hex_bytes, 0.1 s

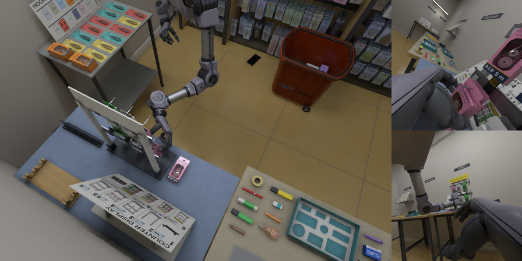R -138 1018 1194, 59 47 -66, -44 -50 -74, 64, tips 15 7 124, 24 86 125, 5 86 126, -11 40 66, -27 38 60. L -186 947 442, -46 30 -83, -87 1 49, 64, tips 15 -6 124, 24 -84 125, 5 -85 126, -12 -42 59, -28 -40 52. Base. Camera 1072, -1 88 48, 100 1 0

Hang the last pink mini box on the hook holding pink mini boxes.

8008008008008008005498008008008008008008008008008008008008008008007F88007E58008008005788067E880080080080080080080080280C82380380B826800800800
